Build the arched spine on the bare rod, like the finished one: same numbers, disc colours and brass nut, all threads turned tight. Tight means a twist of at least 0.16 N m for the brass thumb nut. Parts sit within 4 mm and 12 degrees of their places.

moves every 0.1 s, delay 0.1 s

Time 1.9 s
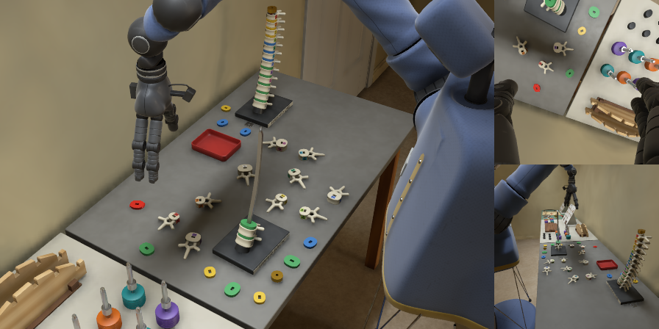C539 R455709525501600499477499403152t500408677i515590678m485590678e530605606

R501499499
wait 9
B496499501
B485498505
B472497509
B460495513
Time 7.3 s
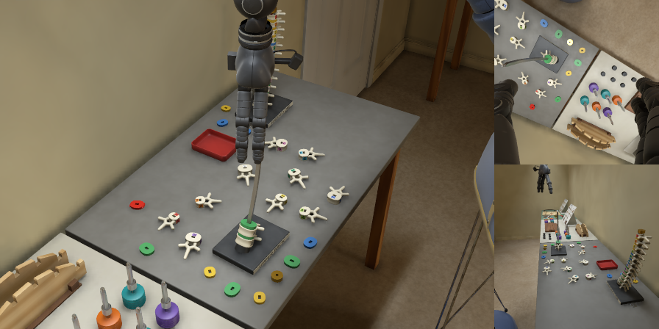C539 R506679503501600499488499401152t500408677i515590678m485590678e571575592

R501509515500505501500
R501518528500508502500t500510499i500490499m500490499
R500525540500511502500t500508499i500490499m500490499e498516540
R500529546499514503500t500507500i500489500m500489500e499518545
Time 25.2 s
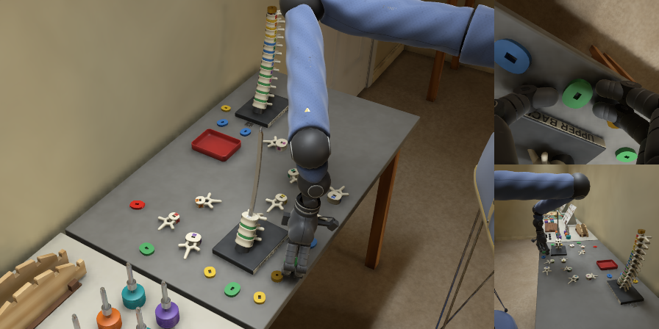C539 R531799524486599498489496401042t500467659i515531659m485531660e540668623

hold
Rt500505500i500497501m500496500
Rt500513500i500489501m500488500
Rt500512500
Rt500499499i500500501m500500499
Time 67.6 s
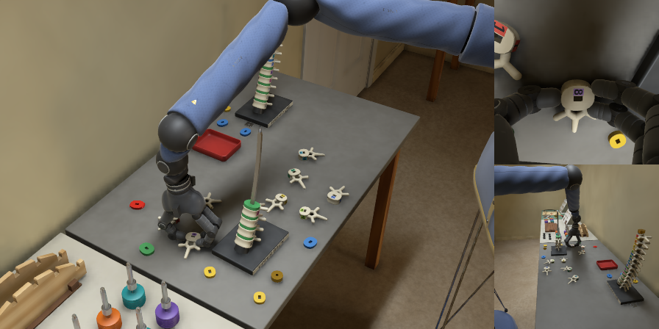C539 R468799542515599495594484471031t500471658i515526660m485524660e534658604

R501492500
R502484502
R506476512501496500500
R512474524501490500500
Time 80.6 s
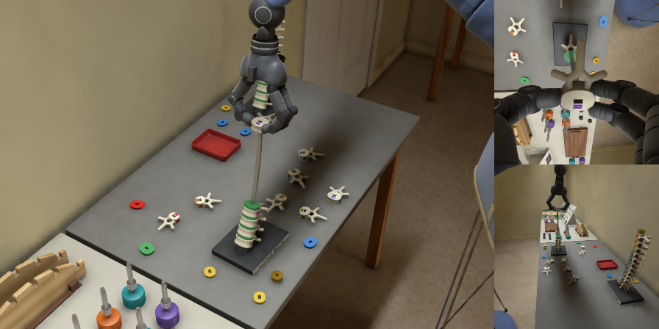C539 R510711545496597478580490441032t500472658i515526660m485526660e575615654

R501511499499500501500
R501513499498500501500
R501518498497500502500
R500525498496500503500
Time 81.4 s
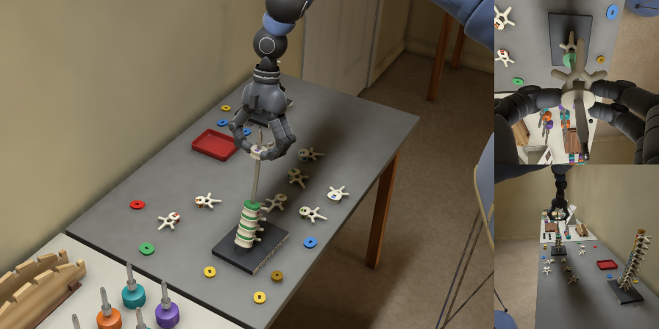C539 R509732544491595469581489442032t500472658i515526660m485526660e574630661

R498536495494500503500e501531513
R498536494495500503500
R497536494495501504500
R497536493495501504500
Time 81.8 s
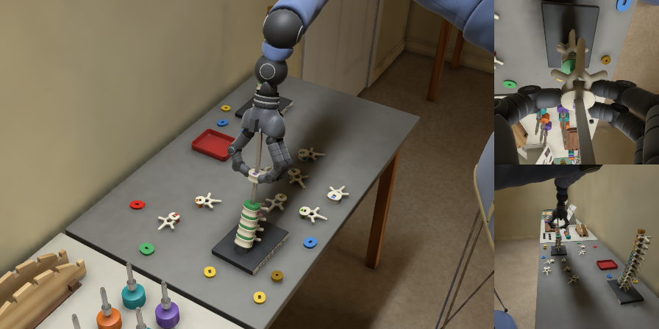C539 R508748542487591462581488443032t500472658i515526660m485526660e573642666

R497532494496500503500e499527505
R497526494497500503500e499521503
R498515495497500502500
R500507497t500505498i500495498m500496499
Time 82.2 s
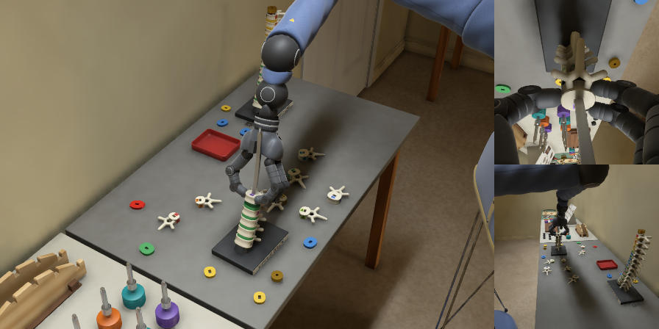C539 R506762540483588457582488443032t500472658i515526660m485526660e572654668

Rt500502500i500498500m500499500
R501500499t500499500i500501500m500501500
Rt500498500i500502500m500502500
Rt500496500i500504500m500503500
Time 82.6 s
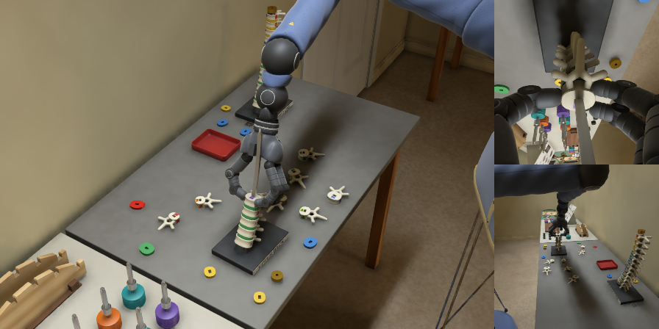C539 R506763540482588456582488444034t500471658i515527660m485527660e572656668

Rm500503500
Rt500497500i500503500
Rt500499500m500502500
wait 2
Rt500500501m500501500
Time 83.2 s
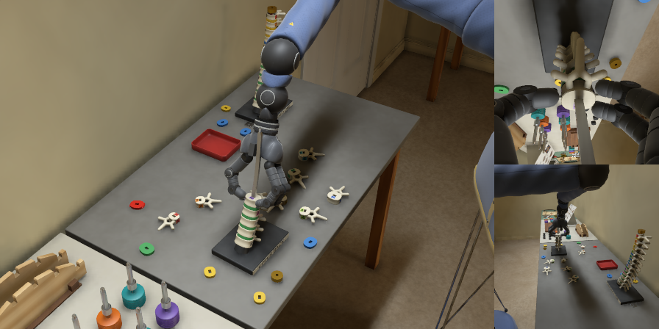C539 R506763540482588456582488444041t500467658i515531660m485531660e572656668

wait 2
R502491503
R505483508
R512476518
R516473529501501500500t500497500i500502500m500502500e529486522
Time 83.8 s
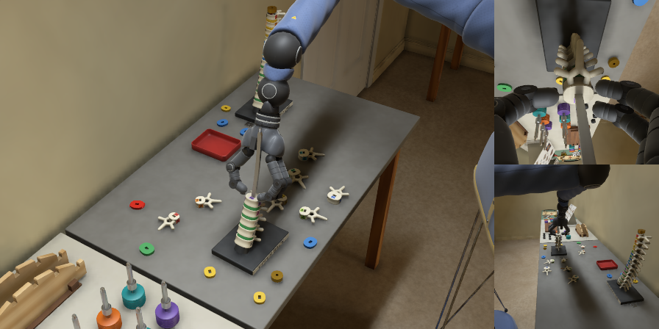C539 R507759543482588456582488444042t500467659i515531660m485531660e575655670

R508483541503502499500e530489523
R496496548505502498500t500498500i500502500e523496517
R476507544506503497500e506499504
R460513535507504497500e488498490
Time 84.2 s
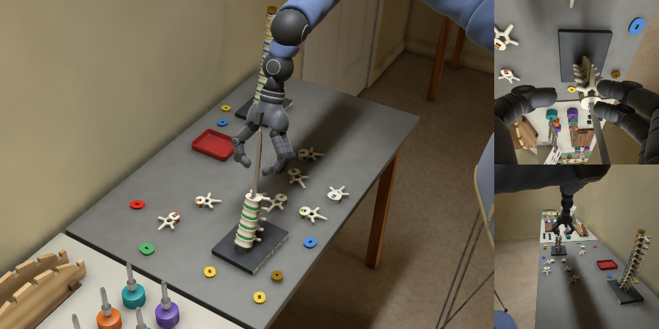C539 R508753561482590460580490441046t500465659i515533660m485533661e587650679

R452518520507504497500e473500478
R450519506507504497500e465501471
R453520494507504498500e460503464
R457520485506504498500e459505460
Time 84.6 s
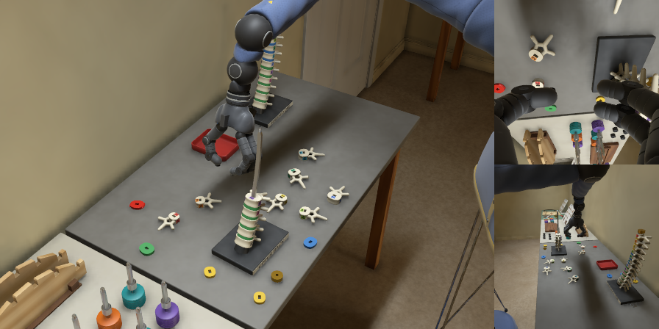C539 R488762570485594469576491435046t500465659i515534660m485533661e577650671

R460519479505503499500e459506456
R463518475505503499500
R466517473505503499500
R468517472504503499500
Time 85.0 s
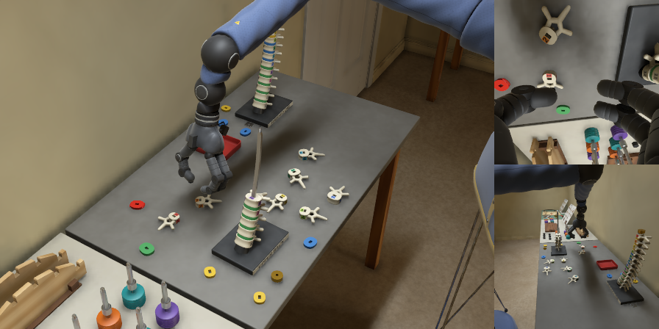C539 R470771562488596476572492431046t500465659i515534660m485533661e560651654

R469517472504503500500
R469517472504502499500
R469516472504502499500
R469516471504502499500e475511448
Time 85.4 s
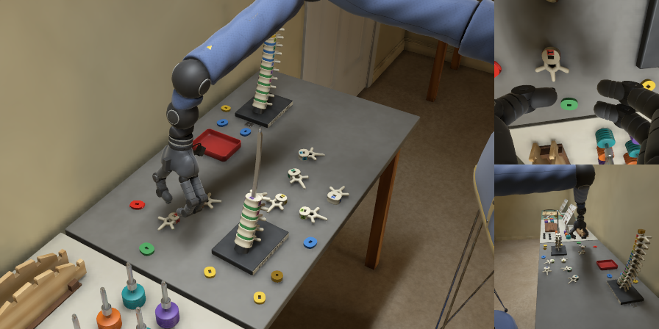C539 R456779550490598482570494429046t500465659i515534660m485533661e546656634

R470517471503502499500
R470515472503502500500
R477512479503502500500
R485508485502502500500
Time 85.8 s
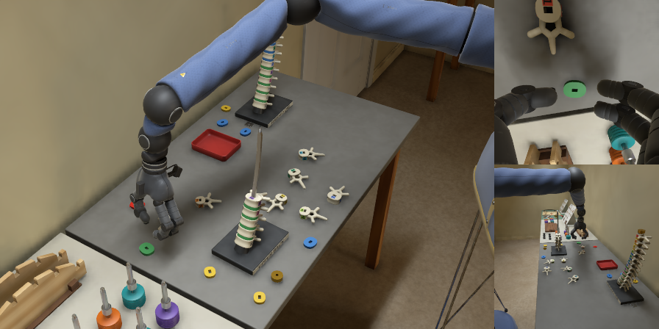C539 R442786539492599486568495427046t500465659i515534660m485533661e536661611

R493503492
R499500497501500501500
hold
hold
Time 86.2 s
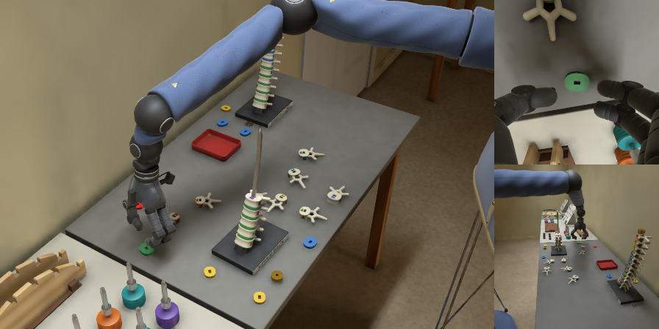C539 R439788537492599488567496426046t500465659i515534660m485533661e533664603

R501503499
R500508498500501500500
R499515498500502500500
R499518497
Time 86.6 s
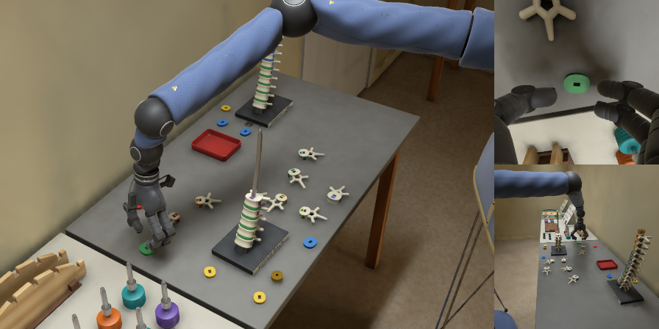C539 R439791536492599488566496425046t500465659i515534660m485533661e533665603

R499517497
R499515497
R500511498500501501500
R500505498
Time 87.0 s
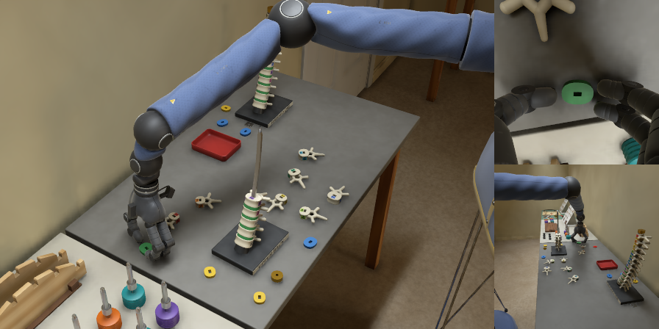C539 R438799536492599488565496424046t500465659i515534660m485533661e532671600

R501501499
hold
Rt500503500i500496501m500495500
Rt500511500i500489501m500488500
hold
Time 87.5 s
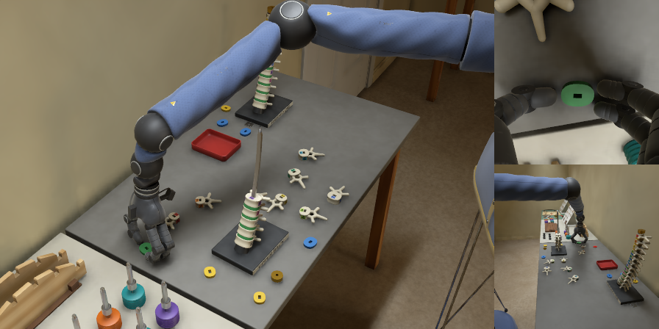C539 R438800535492599488565496424045t500465659i515533659m485533661e532672600

Rt500505500i500494501m500494500
Rt500498499i500499500m500499499
Rt500501498i500498499m500497498
Rt500504497i500497498m500496497
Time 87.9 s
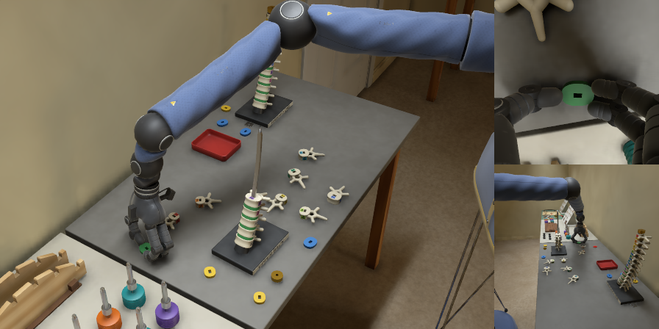C539 R438800535492599488565496424032t500471659i515527660m485525661e532672600

Rt500505498i500496499m500496498
Rt500506498i500495499m500494498
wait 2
R501492500
R502483500
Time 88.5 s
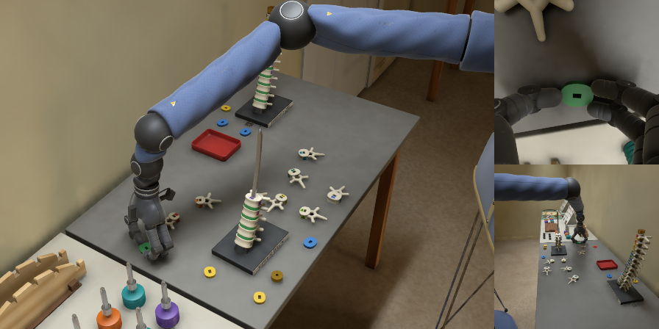C539 R438800535492599488565497424031t500471658i515526659m485524660e532672600

R505469499e502481504
R509458499e503473507
R517451501
R524449503500499499500
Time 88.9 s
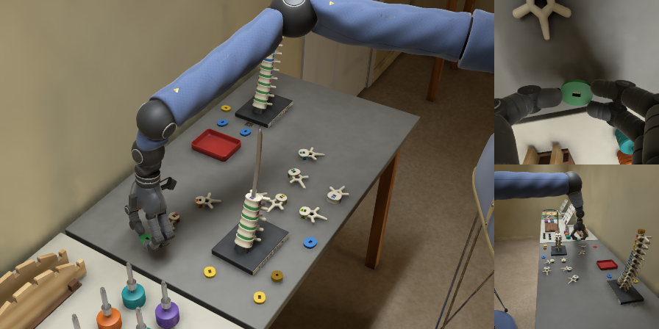C539 R440788535491599488565497424031t500471659i515526660m485524660e533663604

R530452503
R531450503500499499500
R532451503e513469520
R532450502
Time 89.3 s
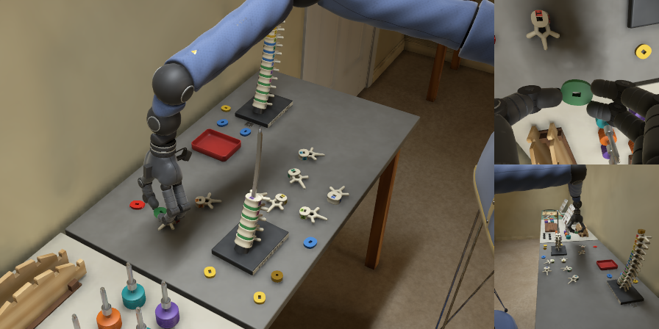C539 R452766537491599488566497425031t500471659i515526660m485524660e539649616

R533450502500499499500
R533451503
R532450503e515473515
R532450502500499498500e516471513
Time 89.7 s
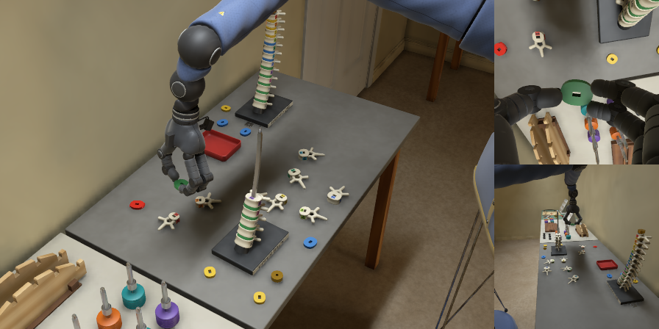C539 R465745538490599488566497425031t500471659i515526660m485524660e547636626

R532451502
R532454502501498499500
R532456503501498499500
R533459502500497498500e518476511
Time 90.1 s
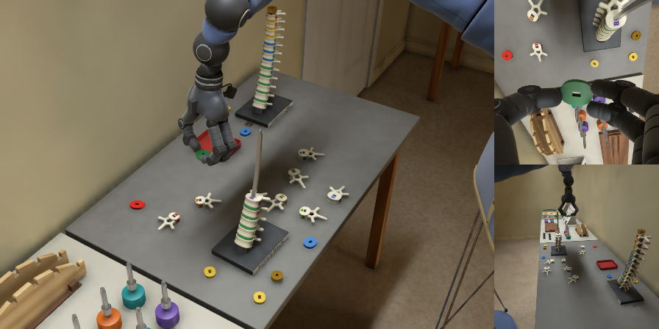C539 R479724539491599488568497426031t500471659i515526660m485524660e555623633

R534463502500496498500e525463508
R536469502500494499500e530454505
R538478503500492499500e527467510
R538488504500490498500e519487515
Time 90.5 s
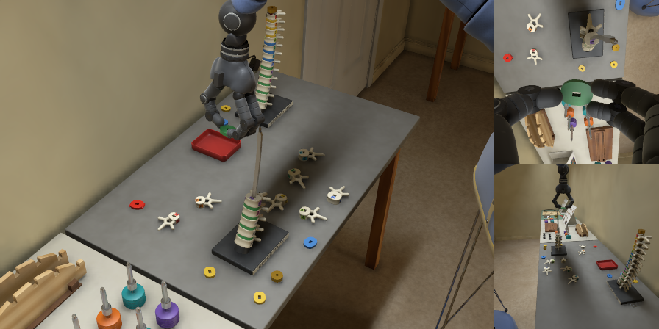C539 R494708541492599487572497431031t500471659i515526660m485524660e567607638

R529497503500491498500e511498513
R517499502499494498500
R510499500500496498500
R506499499500498499500
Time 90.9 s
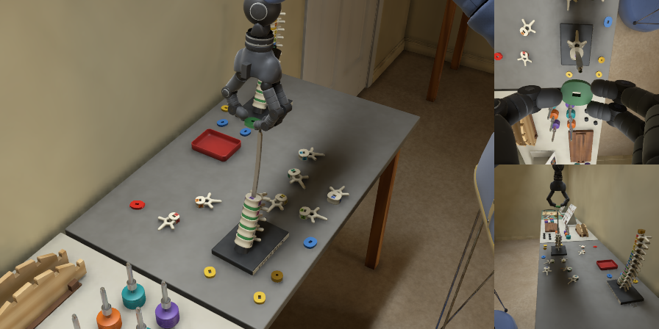C539 R506705542495599486580496440031t500471659i515526660m485524660e573603643

hold
hold
hold
R503499501503499499500
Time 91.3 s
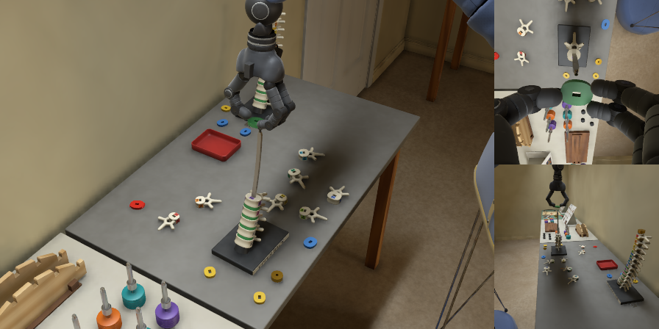C539 R508705542496599486581495441031t500471659i515526660m485524660e574603643

R504500503505498499500
R505502503506497500500
R505504504505498500500
R504504504504499500500
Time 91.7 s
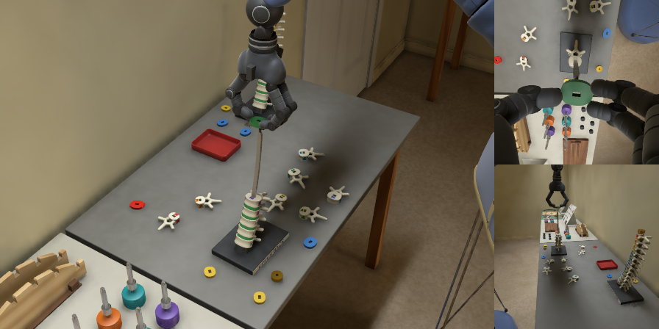C539 R509706544497600492583498444031t500471659i515526660m485524660e573601640

R503504502
R502504500
R501505499
R501504498i500495498m500495498
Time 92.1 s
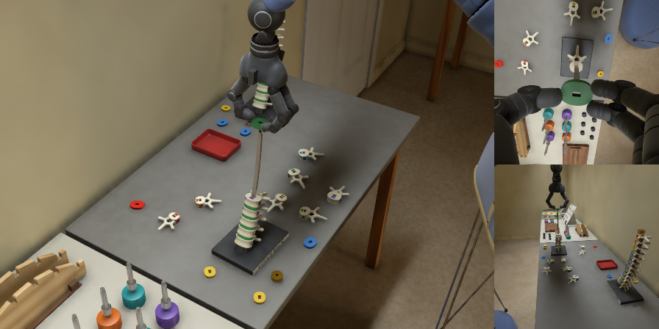C539 R510708545497600495583499444031t500471659i515526660m485524660e572601639

R501504498
R501503499
R501502499
hold
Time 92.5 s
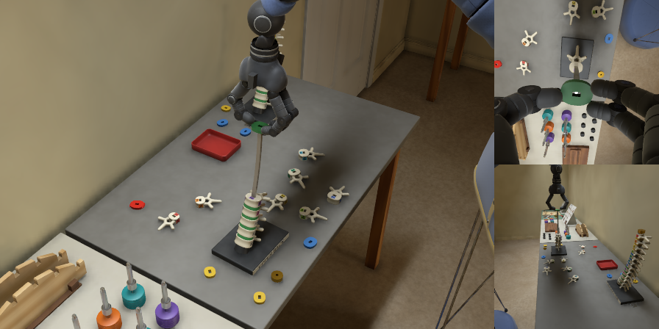C539 R510711545497600495583499444031t500471659i515526660m485524660e571602639

hold
hold
R501503499500499501500
R501507499499500501500
R501510499498500501500e499508506
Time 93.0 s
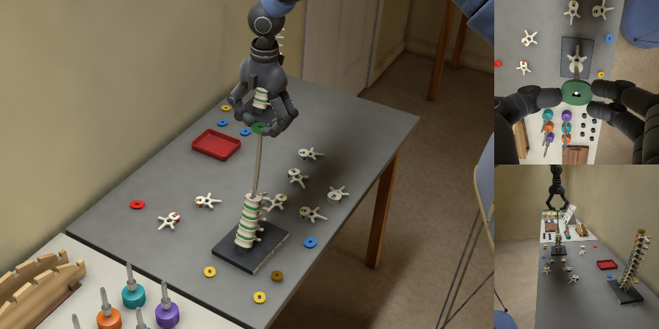C539 R510711545497600494583500445031t500471659i515526660m485524660e571603640

R501513499498500502500
R501518499496500503500
R501522499494500505500
R501527499492500508500
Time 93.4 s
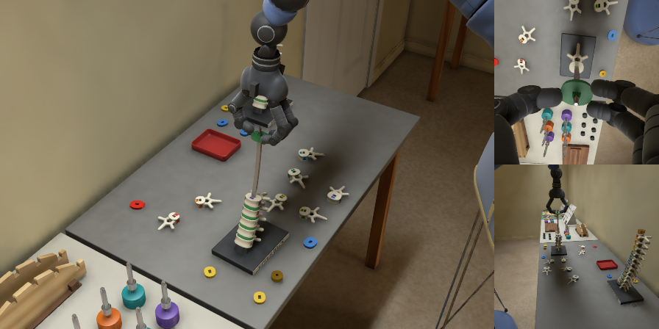C539 R510718545494599491583500444031t500471659i515526660m485524660e571607644

R501531498491501510500e506533530
R500533497492501510500e506532529
R500533496493500510500e504533525
R499532495494500508500e500533518
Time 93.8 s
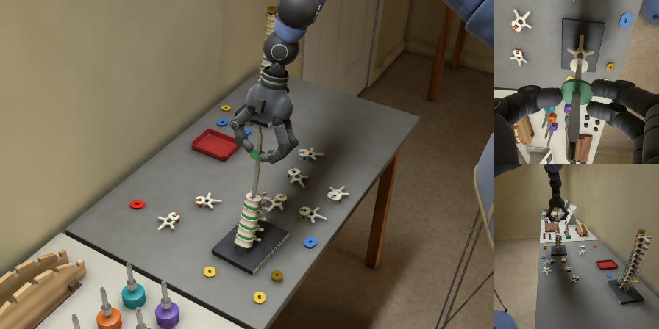C539 R509732544481596480582504443031t500471659i515526660m485524660e573619655

R498532495496501505500t500505498i500495497m500496498e497530513
R498532495496500504500m500497499e496529509
R497532494496500504500t500504499i500496498e497529511
R497528495496500503500i500495498e497528508
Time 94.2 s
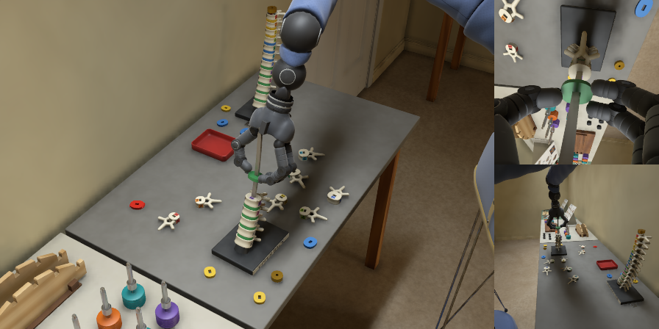C539 R508747543473592473582508443031t500471659i515526659m485523660e571632660

R498524495497500502500e498524508
R499515496498500502500i500496498
R500507498499500501500t500503499i500497499m500498499
R500502498t500501500i500499500m500499500
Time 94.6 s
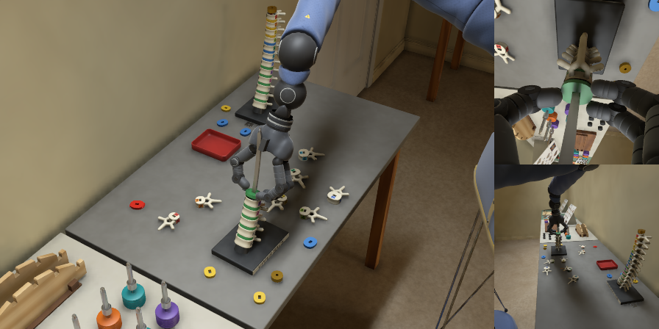C539 R507757541469590469581508442031t500471659i515526659m485523661e570641662

Rt500499500i500501500m500501500
R501499499t500498500i500503500m500503500
Rt500496500i500504500m500504500
Rt500495500i500505501m500508500
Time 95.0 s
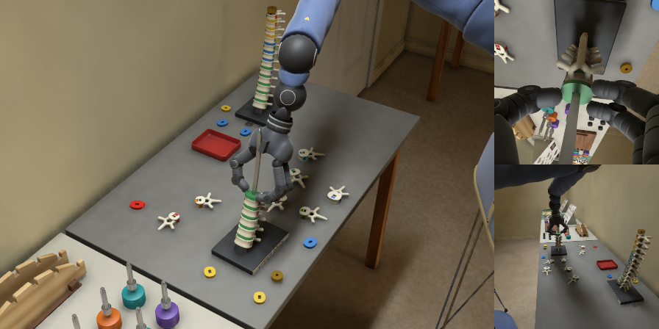C539 R507758541469590469581508442032t500471659i515527659m485524661e570642662

hold
Rt500499499
hold
hold
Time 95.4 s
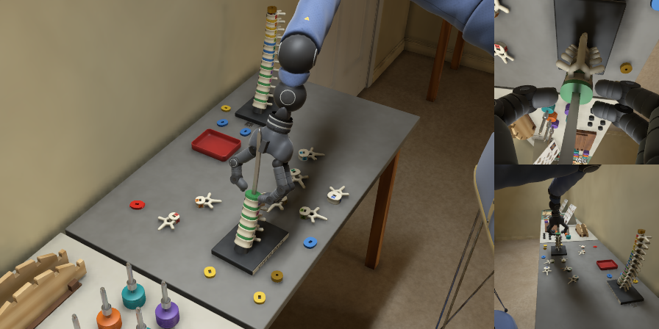C539 R507758541469590469581508442042t500466659i515531660m485531661e570642662

R503491501m500500499
R507485505
R518484513500500499500
R528490521501500497500t500498500i500503500m500502500e524494522
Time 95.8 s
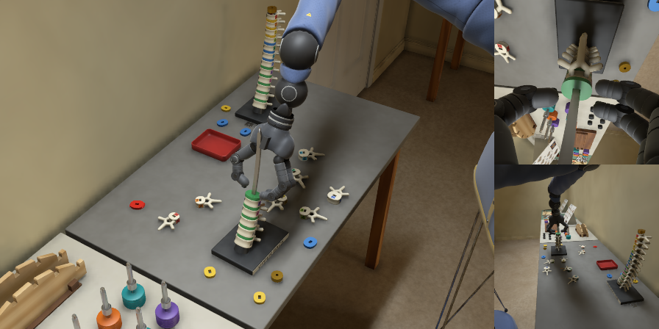C539 R508755542469590469581508442042t500467658i515531660m485532660e572640664

R535506527502500496500e524502523
R539522529502500494500i500502500e523512524
R541528529502500494500
R540527528503500494500
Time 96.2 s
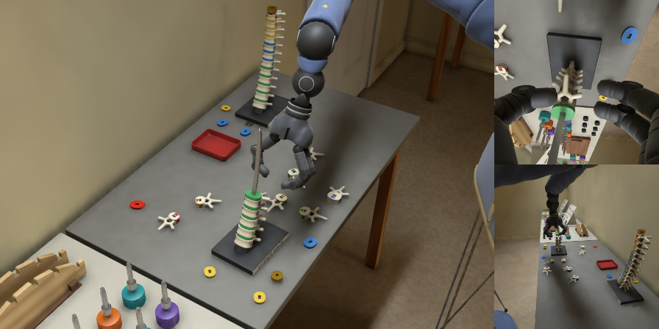C539 R523758553474592470581504442046t500465658i515534660m485533660e582641673

R538526526503499494500
R536525524502499494500e521516519
R534524524502500495500e521514517
R532522523502500495500e521515516
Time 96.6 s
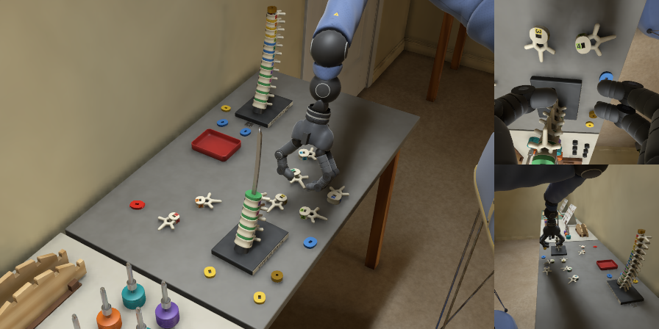C539 R540770565482595473582499443046t500465658i515534660m485533660e592648682

R532522522502500495500e522516517
R531522521502500495500e522517517
R530521521502500495500e525528518
R529520520502500496500e527528518
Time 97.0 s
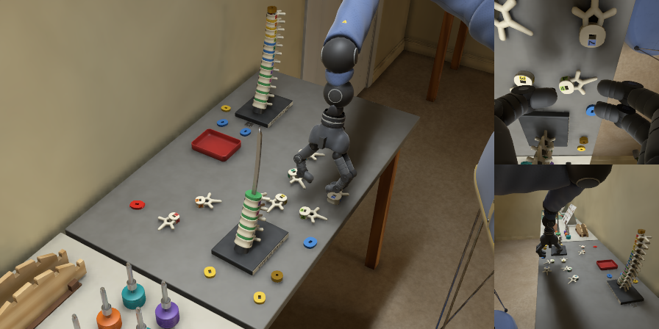C539 R554780575489596475582495443046t500465658i515534660m485533660e601655689

R523515516502500497500
R515509510501500498500
R508505504501500498500
hold
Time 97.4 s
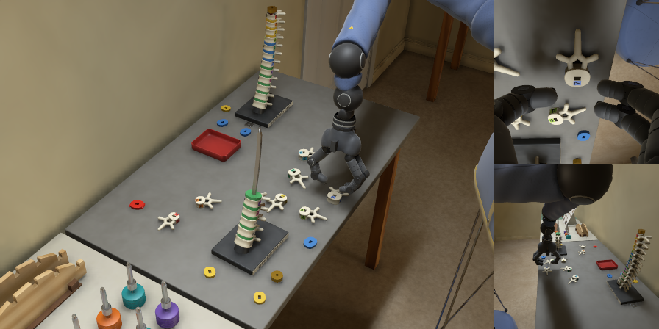C539 R565787583493597476582492443046t500465658i515534660m485533660e610663694

hold
hold
R500502500500499500500
R500507500500498500500
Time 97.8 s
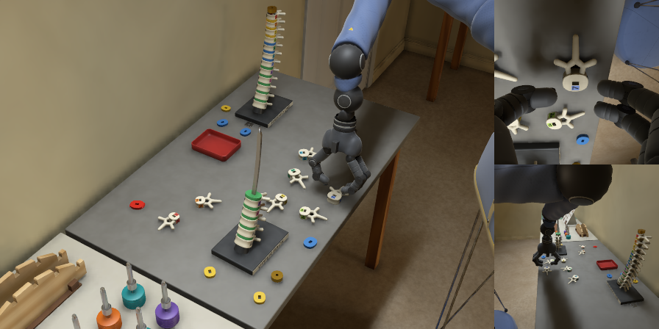C539 R565788583494597477581491443046t500465658i515534660m485533660e609663694

R500512499500498500500
R499516498500498501500
R500516497
R500513497
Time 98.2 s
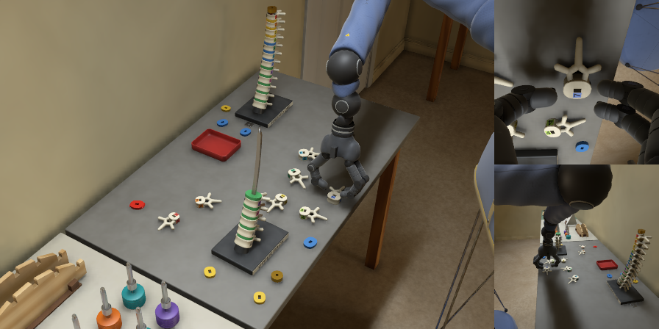C539 R565794583495597477583491445046t500465658i515534660m485533660e608666694

R500509497500500500500
R500505497
R501502498
hold
